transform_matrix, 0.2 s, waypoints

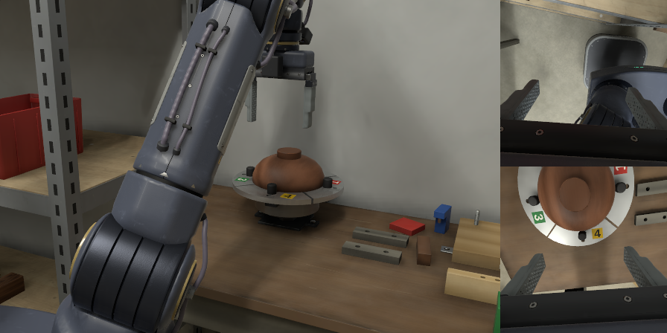R 522 -229 226, -2 0 -100, -15 -99 0, 100. L 229 267 251, 0 0 -100, 0 -100 0, 110. Base. Camera -397 -490 414, 91 31 -28, 33 -94 1
right matrix: 0.989 -0.147 -0.016 0.522 -0.147 -0.989 -0.001 -0.229 -0.016 0.003 -1.000 0.226; gripper: 0.100
left matrix: 1.000 0.000 -0.003 0.229 0.000 -1.000 0.000 0.267 -0.003 0.000 -1.000 0.251; gripper: 0.110
base: 0.000 0.000 0.000

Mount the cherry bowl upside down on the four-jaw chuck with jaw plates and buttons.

right matrix: 0.989 -0.146 -0.023 0.479 -0.146 -0.989 0.002 -0.226 -0.023 0.001 -1.000 0.234; gripper: 0.110
left matrix: 1.000 0.000 -0.001 0.230 0.000 -1.000 0.000 0.267 -0.001 0.000 -1.000 0.250
